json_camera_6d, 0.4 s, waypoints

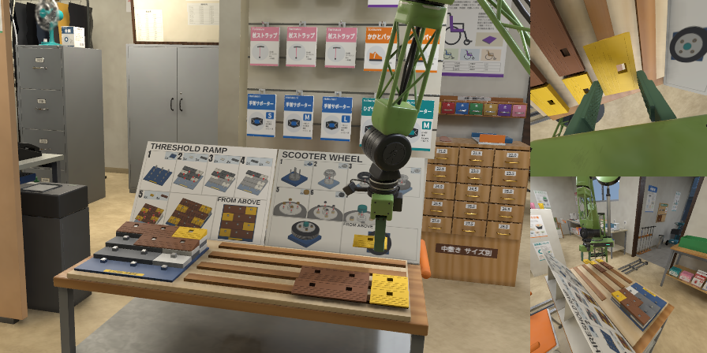R 274 159 1269, 2 93 38, 23 -37 90, 56. Base. Camera 478, 3 -98 -19
{"arm": {"position": [0.274, 0.159, 1.269], "rotation": [-0.974, -0.067, 0.217, 0.226, -0.373, 0.900], "gripper": 0.056}, "base": [0.000, 0.000, 0.000]}

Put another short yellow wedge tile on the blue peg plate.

{"arm": {"position": [0.136, 0.146, 1.292], "rotation": [-0.974, -0.072, 0.216, 0.227, -0.376, 0.898], "gripper": 0.046}, "base": [0.000, 0.000, 0.000]}
